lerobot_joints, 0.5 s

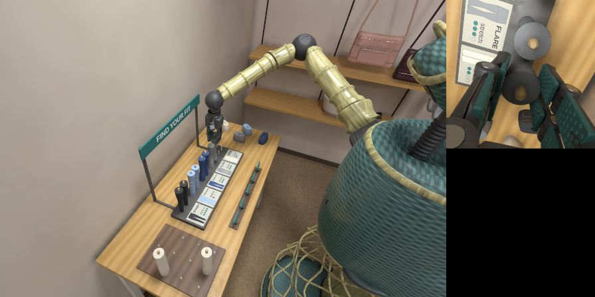R joints 123 47 43 106 -75 -67 -39, 730 -304 196, 0 -4 -100, 100 -8 1, 34. Torso joints 720. Camera 413 579 963, 21 -71 -67, -95 -32 4
{"j1.pos": 123.1, "j2.pos": 46.8, "j3.pos": 43.3, "j4.pos": 105.7, "j5.pos": -74.7, "j6.pos": -66.5, "j7.pos": -38.9, "grip.pos": 30, "t1.pos": 719.7}

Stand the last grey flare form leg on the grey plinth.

{"j1.pos": 121.7, "j2.pos": 46.8, "j3.pos": 43.5, "j4.pos": 105.6, "j5.pos": -75.7, "j6.pos": -65.9, "j7.pos": -38.5, "grip.pos": 13, "t1.pos": 719.9}
